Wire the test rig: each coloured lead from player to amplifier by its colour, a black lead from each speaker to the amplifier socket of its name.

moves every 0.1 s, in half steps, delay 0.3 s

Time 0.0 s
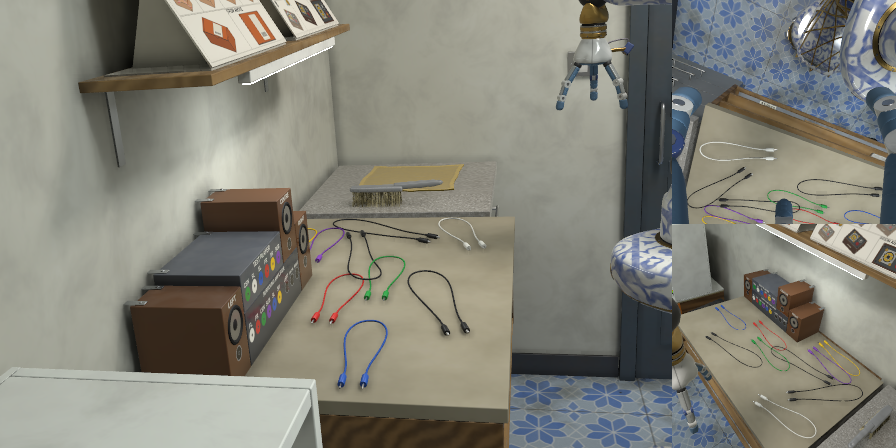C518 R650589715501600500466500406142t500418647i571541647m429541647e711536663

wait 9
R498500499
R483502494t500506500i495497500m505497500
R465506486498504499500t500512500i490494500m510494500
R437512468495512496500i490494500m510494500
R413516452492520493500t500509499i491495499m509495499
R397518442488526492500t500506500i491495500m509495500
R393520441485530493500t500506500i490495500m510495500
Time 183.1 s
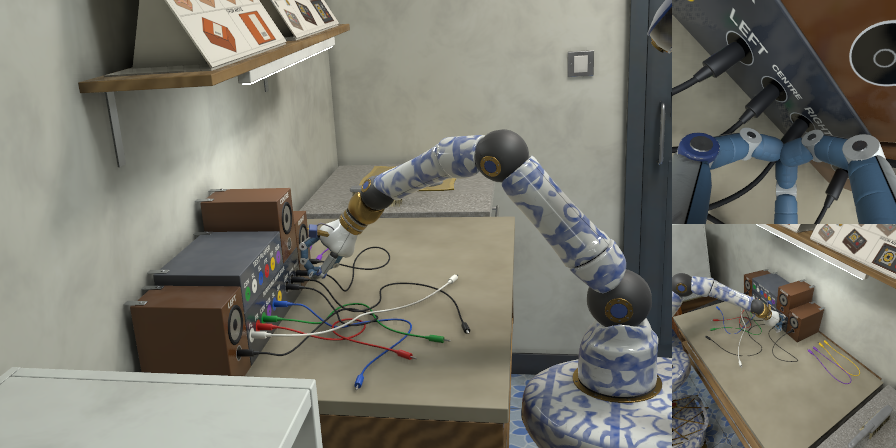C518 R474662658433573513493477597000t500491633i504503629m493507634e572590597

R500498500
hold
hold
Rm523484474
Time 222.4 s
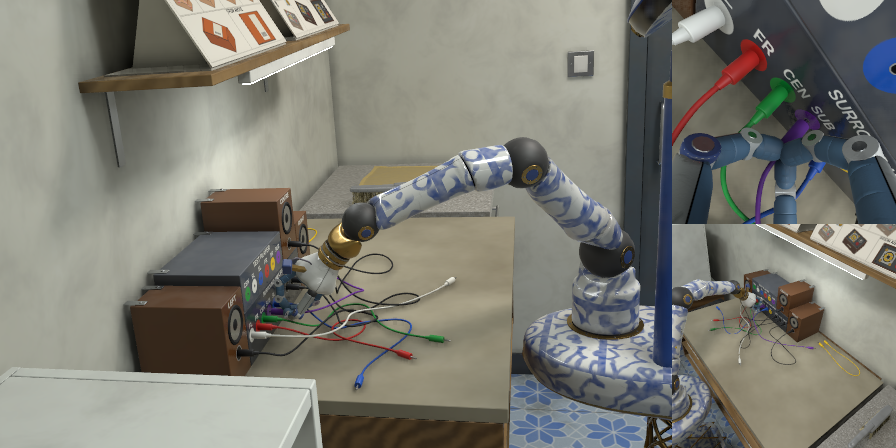C518 R464662607434574514494477597000t500491633i504503630m492506634e583597608

R476504509
hold
R485502508
R494500506
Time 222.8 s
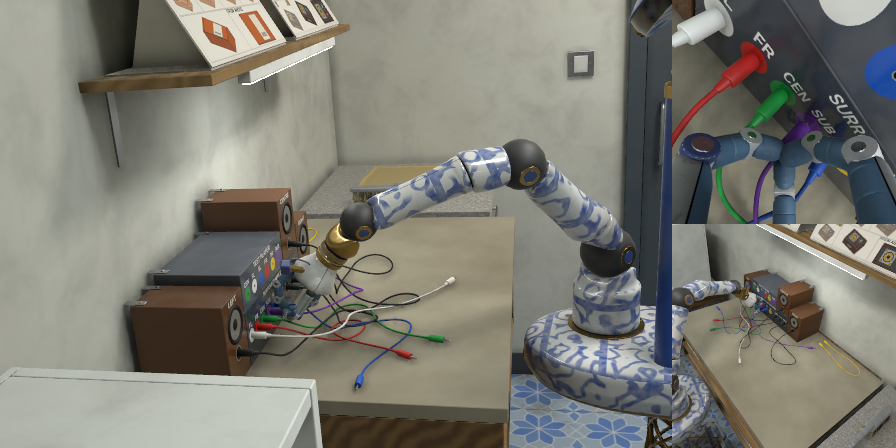C518 R463662607435575513493477597000t500491633i503503629m491506634e582598609

R501500504
R503498503
R503498503m530482462
hold
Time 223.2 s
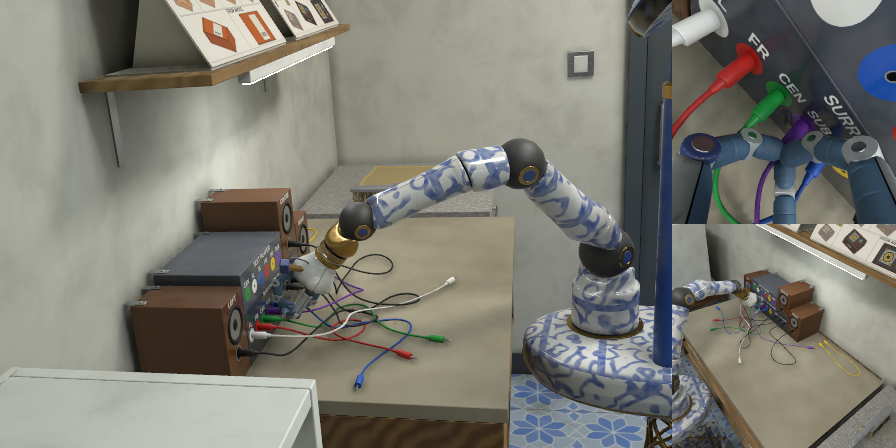C518 R463662607435574513494477597000t500491633i503503630m491506634e582597609

Rt500522480i478487476m528482468
Rt500519484i482488481m524484474
hold
R500500500
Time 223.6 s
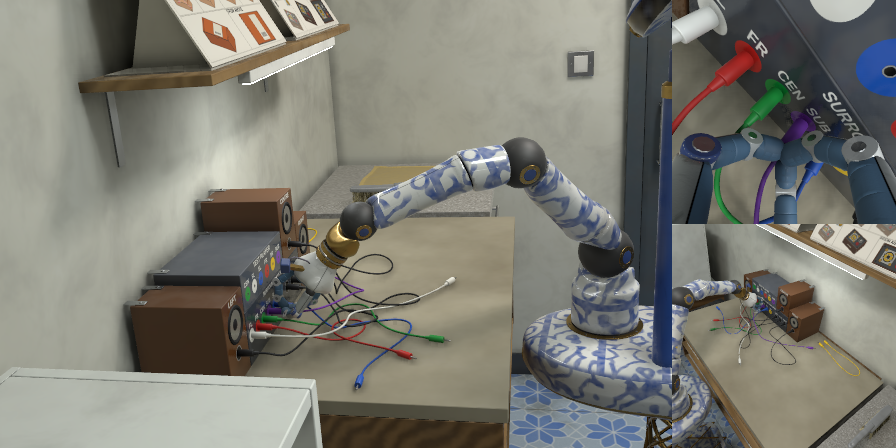C518 R463662608434574514494477597000t500492633i504503630m492507634e583597609

Ri482489481m524484474
Rt500512489i488493488m517488482
Rt500499496i502500497m503496492
Rt500489500i512506501m492502497
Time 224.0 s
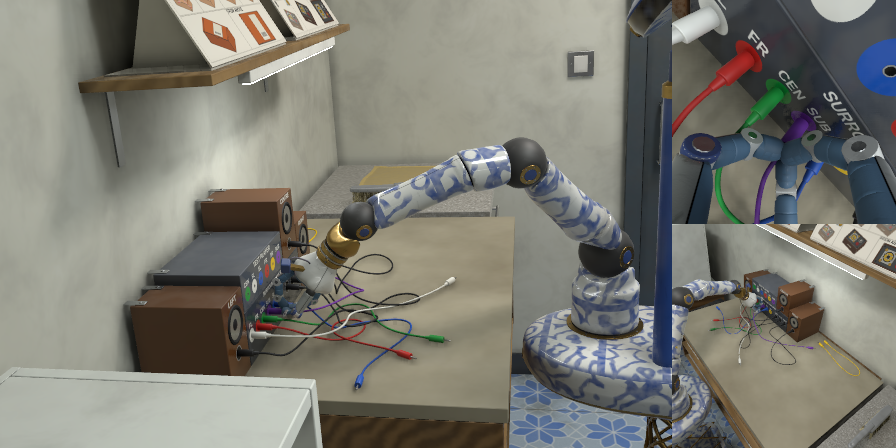C518 R463662608434574514494477597000t500492633i504503631m492507635e583597609

Rt500488501i513507503m489504499
Rt500488502i511507504m488505501
Rt500491501m490505502
Rt500492501
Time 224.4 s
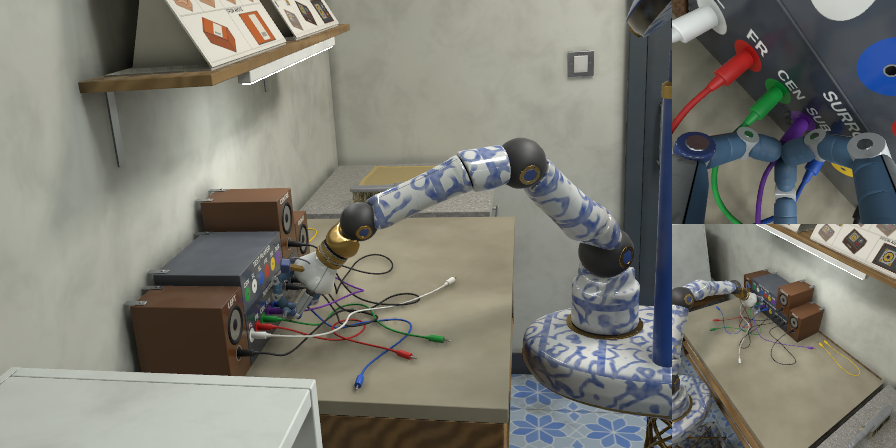C518 R463662608434574514494477597007t500487631i509505630m490506631e583597609

Rm495503501
R503500497m497502501
R508500496m498501501
R515496494m499501501
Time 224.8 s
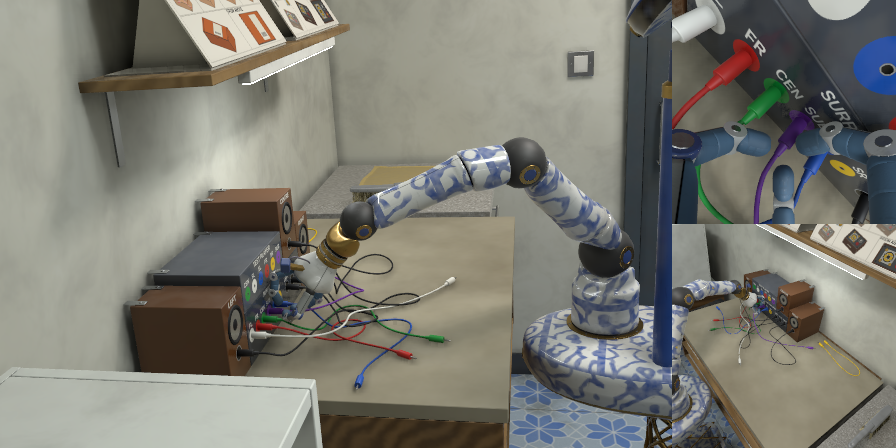C518 R463662608434574514494477597026t500479632i517510633m480511632e583597609

R520490496m500500501
R525480496t500500501m501500501
R527472494t500503500m502499500
R526470492t500505500m503499500
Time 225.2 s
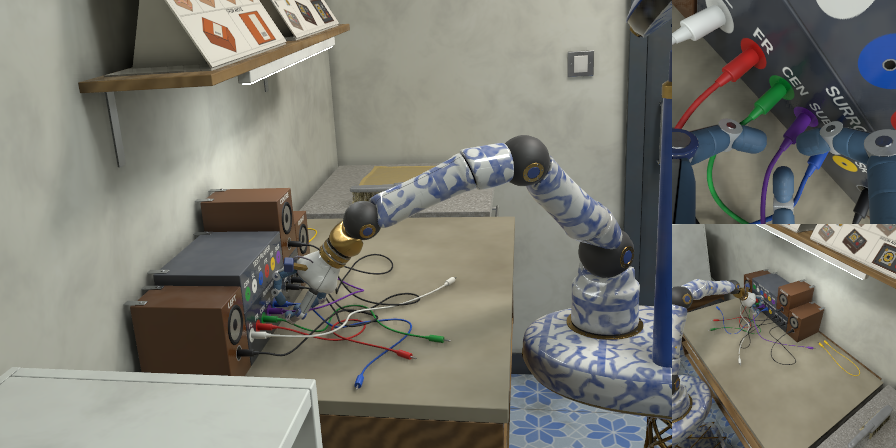C518 R465661607434574514494477597029t500476633i517510633m479511633e584596609

R520472496t500504499m503499499
R511482497
hold
hold
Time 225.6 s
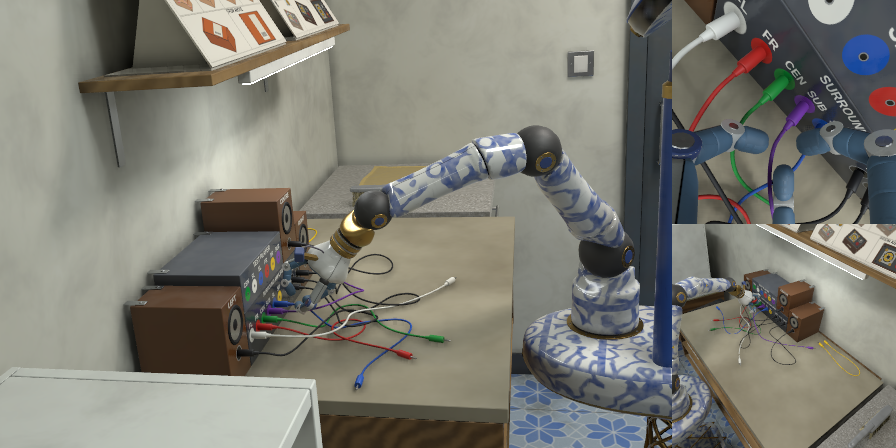C518 R470656606434574514494477597026t500479633i517510633m481511633e590592609

hold
R504486499t500502500i497498500m502498500
R509468499t500504500i496498500m504497500
R518442496t500504500
R523424495t500502499i496498498m504498498
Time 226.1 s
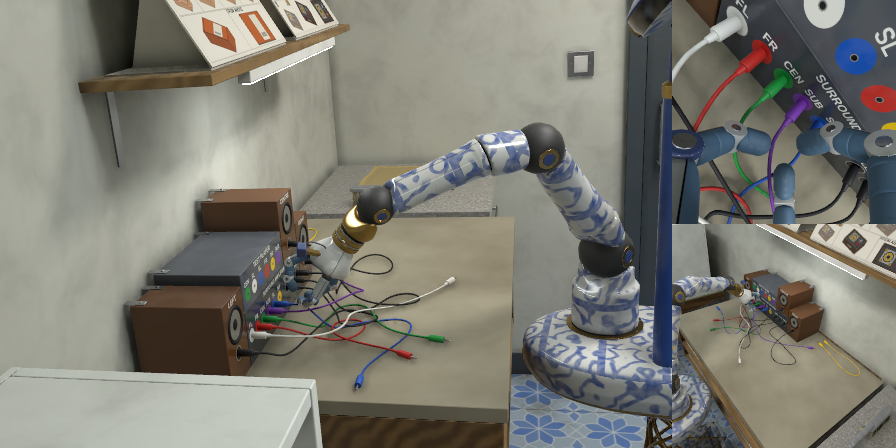C518 R471654606434574514494477597024t500480633i517510633m482510633e591590609

R523420493t500508495i488493491m512493491
R520432496t500501499i497498498m503498498
R514450496t500506497i492495495m508496495
R509470499t500497503i506504505m495504505
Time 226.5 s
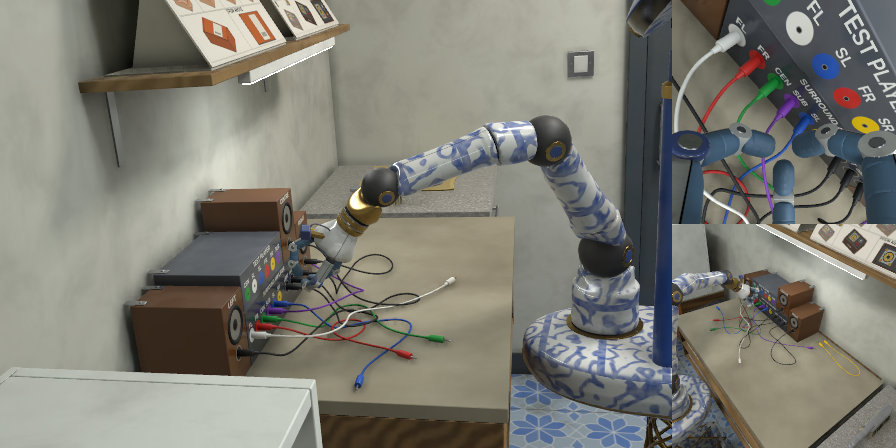C518 R475643605434574514494477597016t500484632i513508633m486508632e596587611

R504486499
Ri506504504
hold
hold
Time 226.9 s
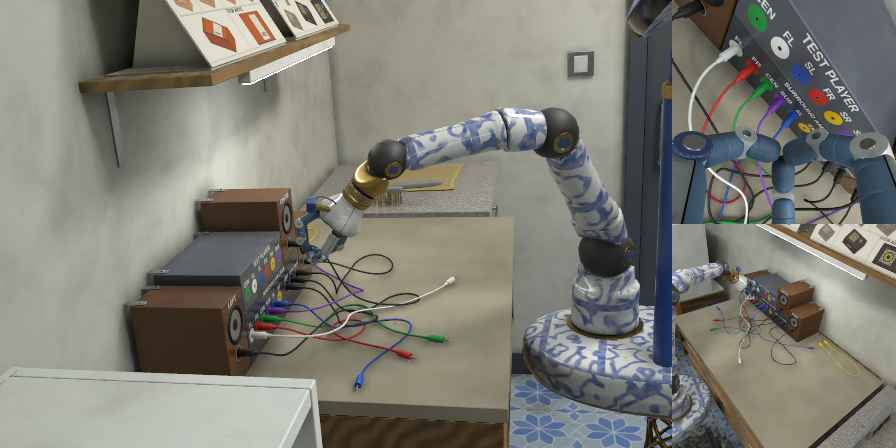C518 R478632604434574514494477597003t500488630i507504629m492504629e599584613

Rm499500500 B500497500
B501490500
B503479500
B505467500
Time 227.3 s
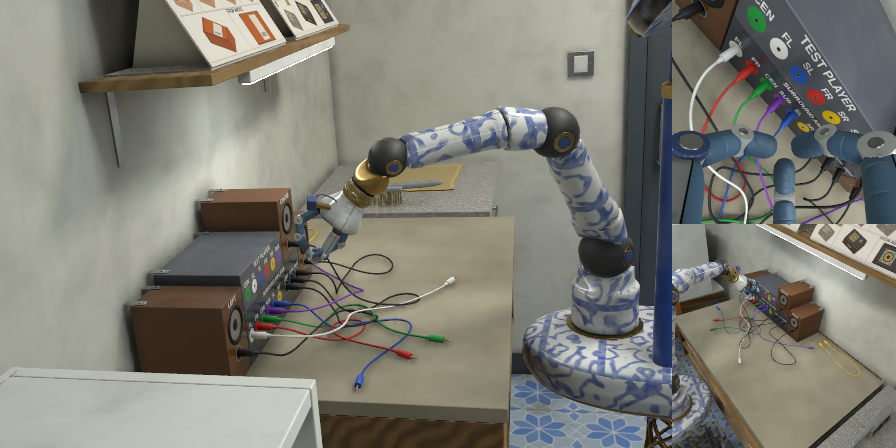C518 R479631604434574514494477597014t500485632i513508633m487508633e599584613

B507456500
B508448500
B508442499
B508437499
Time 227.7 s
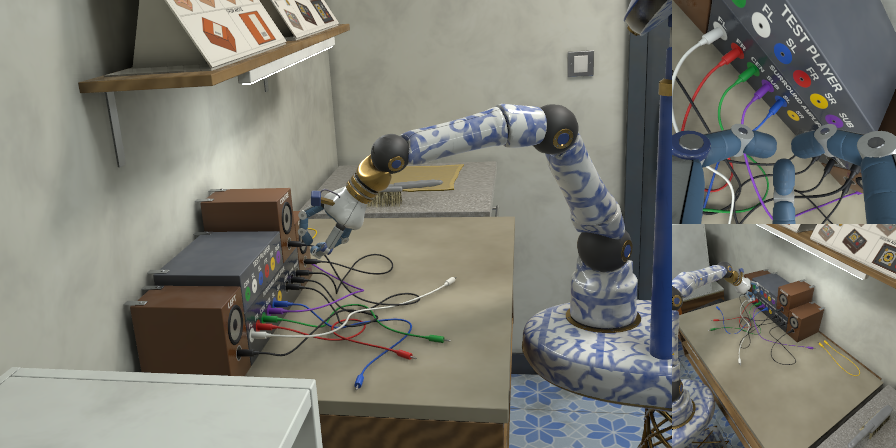C518 R481632614434574514494477597015t500485633i513508633m487508633e601584621

B509435500
B510434500
B509435500
B508438500
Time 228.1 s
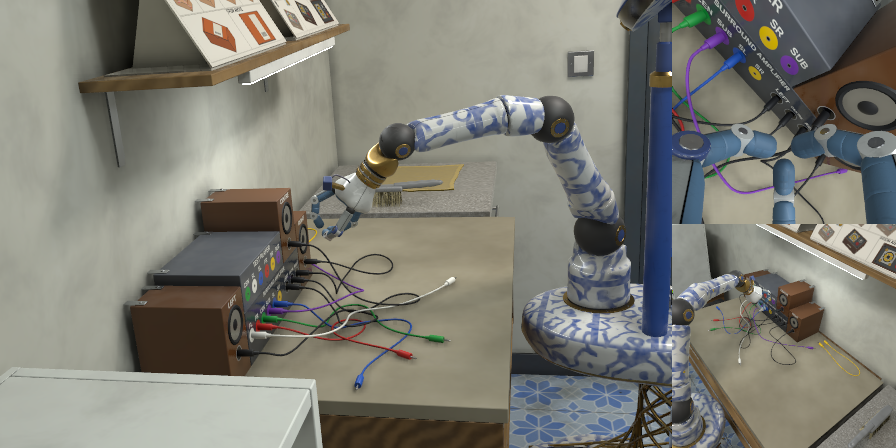C518 R486631640434574514495477597015t500485633i513508633m487508633e606584645

B508444500
B507451500
B506461499
B504471500
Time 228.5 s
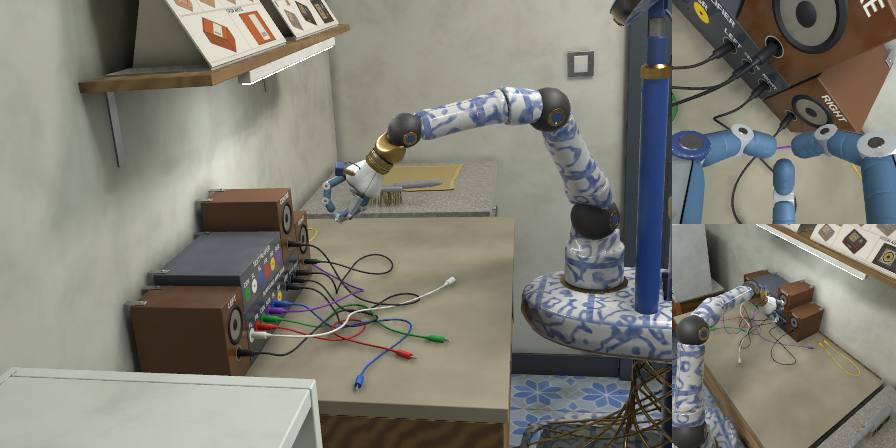C518 R492631667434574514494477597015t500485633i513508633m487508633e612584672

B502482500
hold
hold
hold
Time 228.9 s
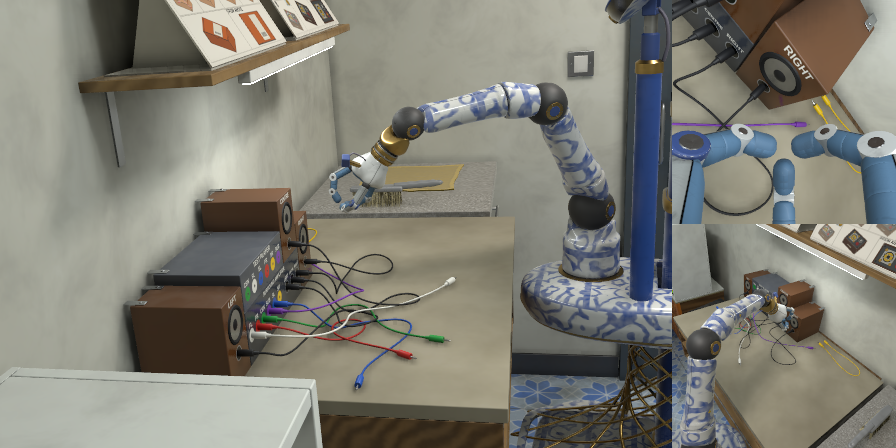C518 R495632683434574514494477597015t500485633i513508633m487508633e615584690

hold
R501500504
R506504515
R512508534
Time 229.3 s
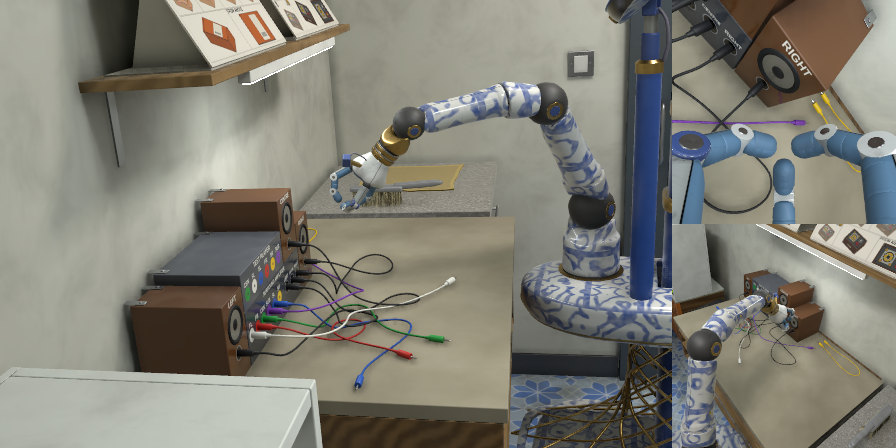C518 R495632683434574514495477597015t500485633i513508633m487508633e616584692

R519512563501502498500
R527518589
R532522606501504496500
R535524611502504494500
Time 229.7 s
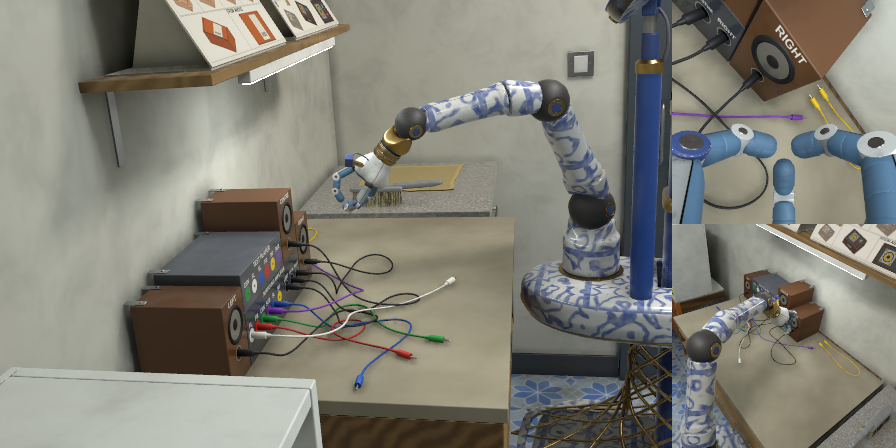C518 R497633688435574514495477597015t500485633i513508633m487508633e617583693

R533524610502504494500
R533524610502504494500
R533524610502506494500
R533524610503506492500
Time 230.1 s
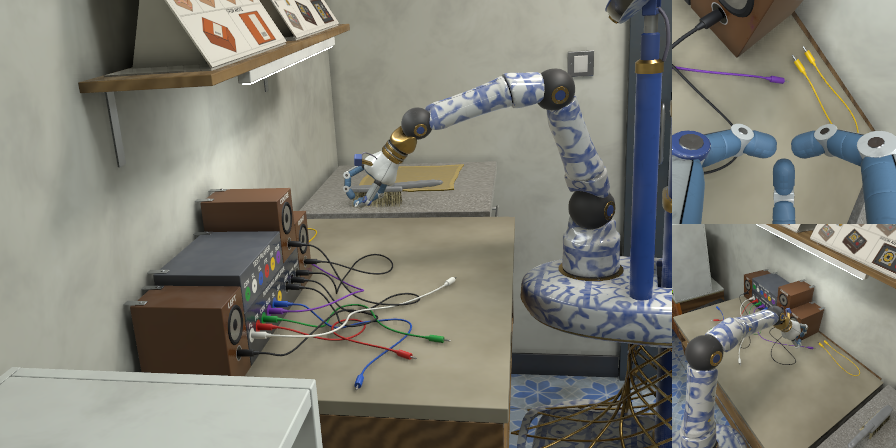C518 R504638711437576516496476597015t500485633i513508633m487508633e623578702

R530524611503506492500
R525526614503506492500
R511526613502506494500
R490526611502506494500
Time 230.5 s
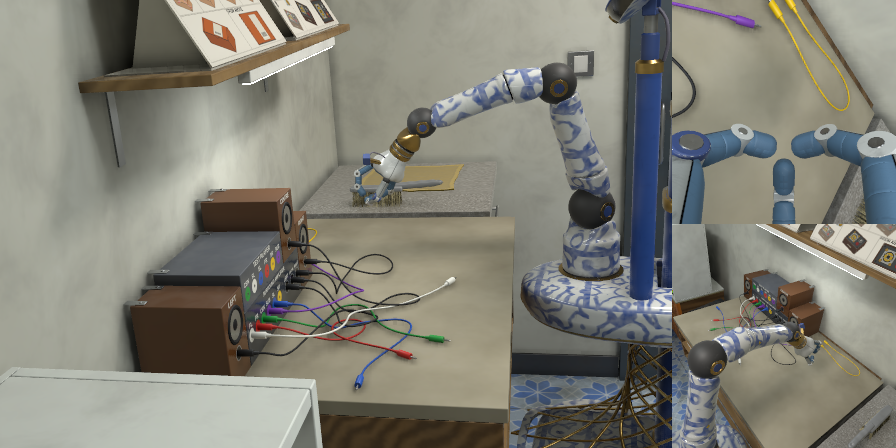C518 R511644735441578519498475597015t500485633i513508633m487508633e626576710

R459526602502506494500
R432526589502506494500
R410526567502506494500
R398526548501504496500
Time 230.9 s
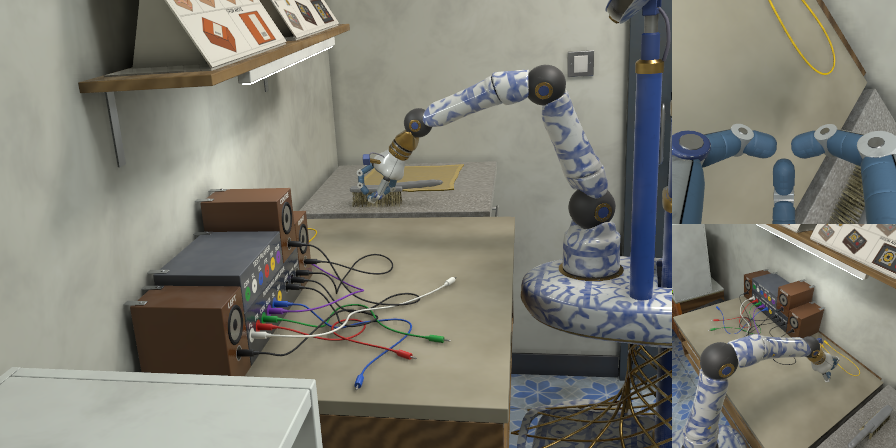C518 R511649759446581522501474597015t500485633i513508633m487508633e621577715

R390530533501504496500
R391534523501504498500
R406540515503502499500
R430542513
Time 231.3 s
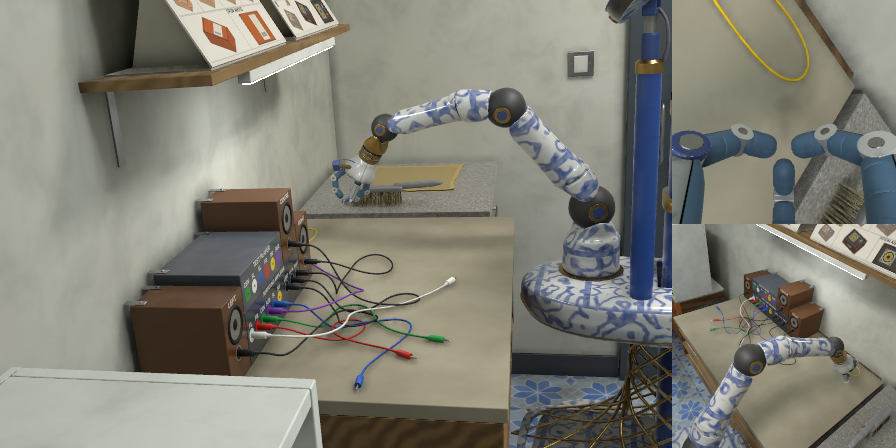C518 R492655772451583524503474596015t500485633i513508633m487508633e599590721

R453532508501500503500
R470522503
R485510499
R496502499
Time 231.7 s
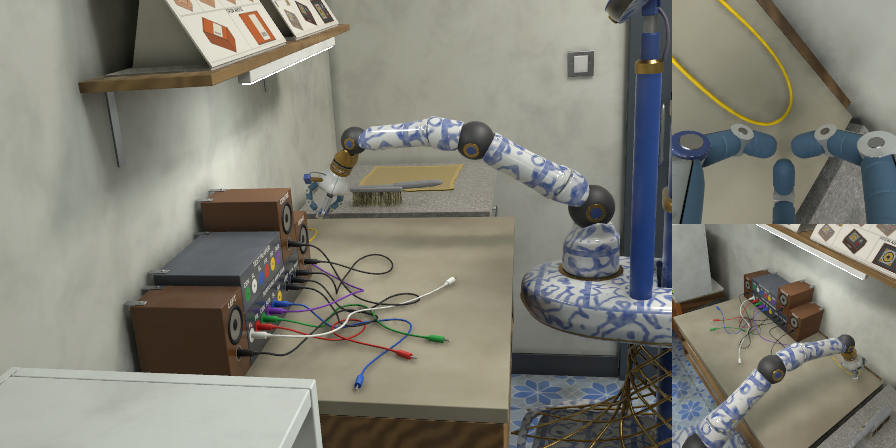C518 R475663776453584526504473596015t500485633i513508633m487508633e581610728

hold
hold
hold
R494506504
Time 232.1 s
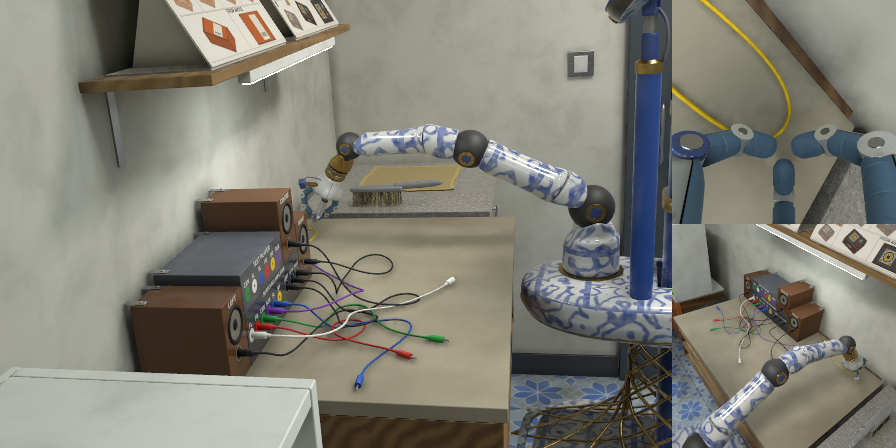C518 R472666777452584526504473596015t500485633i513508633m487508633e578616730

R490514511
R487522515
R487526515
R489526509
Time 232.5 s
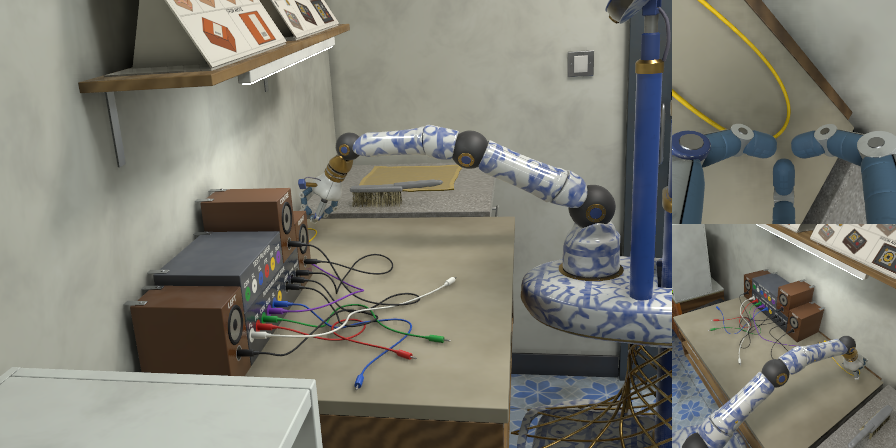C518 R471666777452584526504473596015t500485633i513508633m487508633e577616730

R494524506
R499522502
R500518500
R500510500
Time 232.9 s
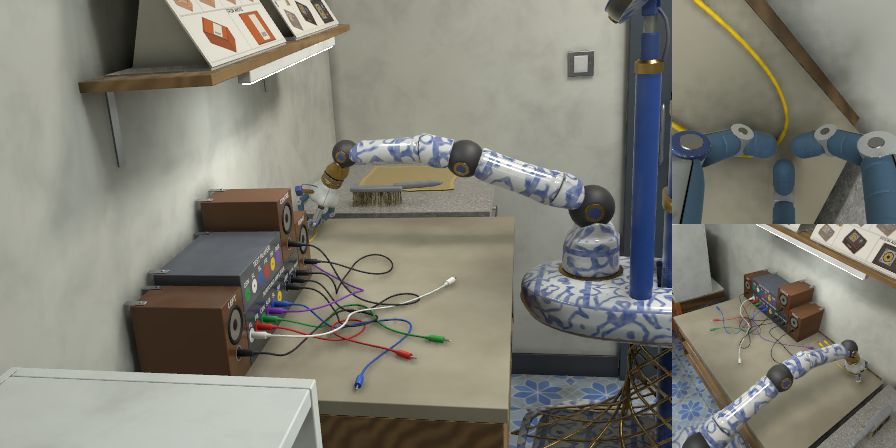C518 R469672780452584526504473596015t500485633i513508633m487508633e575623734

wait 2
Rt500505500i496497500m504497500
hold
Ri496497500
Rt500504500i495497499m504497500
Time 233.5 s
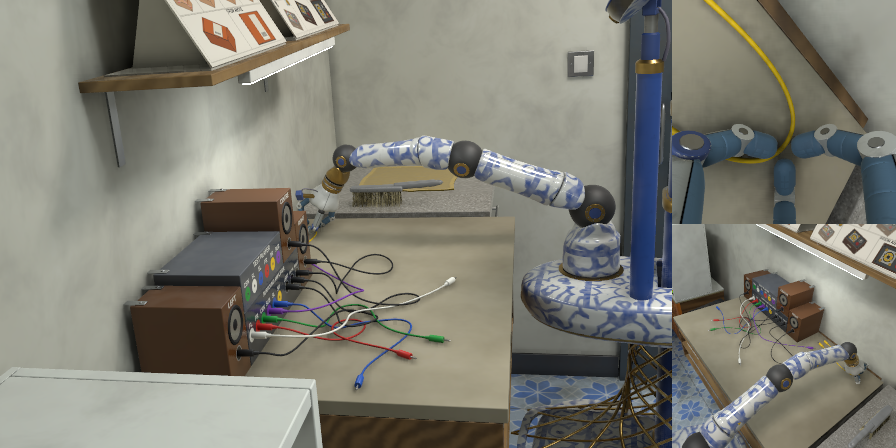C518 R469674780452584526504473596014t500485632i513508633m487508632e574623733

Rt500504501i495497500
Rt500504501m503497501
Rt500504500i496498500m504497500
Rt500502498i497498497m502498498
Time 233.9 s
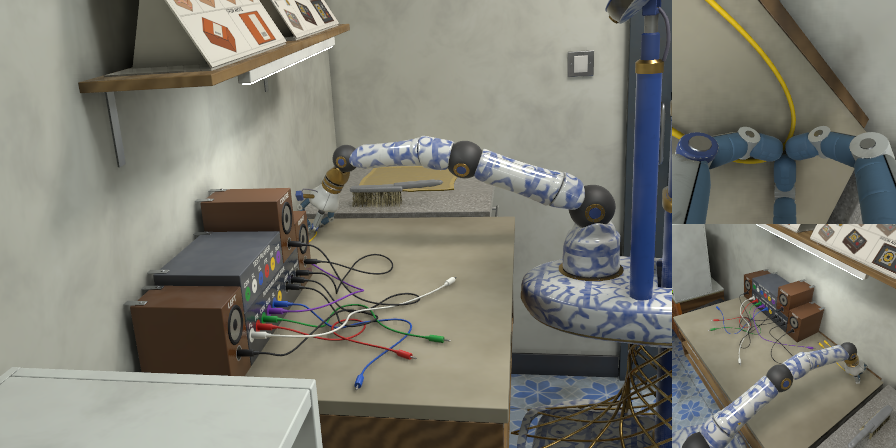C518 R469675780452584526504473596004t500490632i509505633m491506632e574623733

Rt500505497i493496495m505496496
Rt500506496i492495494m506495495
hold
hold
